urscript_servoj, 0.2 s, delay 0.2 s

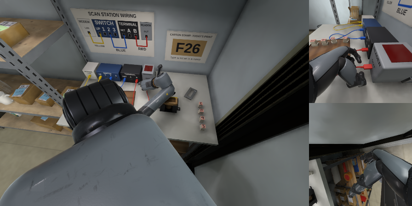R joints -60 32 -11 138 54 -45 83, 226 -169 19, 23 94 -26, 33 -32 -89, 96, tips 17 -13 122, 29 106 123, 6 107 125, -18 107 121. L joints -5 12 13 94 -31 -97 150, 371 568 35, 35 47 -81, 88 -46 12, 15, tips 17 -25 109, 26 -69 109, 6 -43 75, -13 -40 67. Torso joints 772. Base. Head 56 56. Camera 90 59 655, 31 47 -83, 83 -56 0
servoj([-1.0410, 0.5609, -0.1899, 2.4047, 0.9425, -0.7894, 1.4401]) # right
rq_move(0) # right
set_thumb([0.017, -0.013, 0.122]) # right
set_index([0.029, 0.106, 0.123]) # right
set_middle([0.006, 0.107, 0.125]) # right
set_ring([-0.018, 0.107, 0.121]) # right
servoj([-0.0911, 0.2063, 0.2271, 1.6417, -0.5419, -1.6861, 2.6155]) # left
rq_move(215) # left
set_thumb([0.017, -0.025, 0.109]) # left
set_index([0.026, -0.069, 0.109]) # left
set_middle([0.006, -0.043, 0.075]) # left
set_ring([-0.013, -0.040, 0.067]) # left
set_torso([0.772])
set_base([0.000, 0.000, 0.0000])
set_head([0.9793, 0.9719])

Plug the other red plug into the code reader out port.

servoj([-1.0417, 0.5614, -0.1893, 2.4045, 0.9441, -0.7886, 1.4387]) # right
servoj([-0.1028, 0.1972, 0.2303, 1.7103, -0.5528, -1.7305, 2.5827]) # left
set_thumb([0.017, -0.025, 0.108]) # left
set_base([0.000, 0.000, -0.0005])
set_head([0.9780, 0.9711])
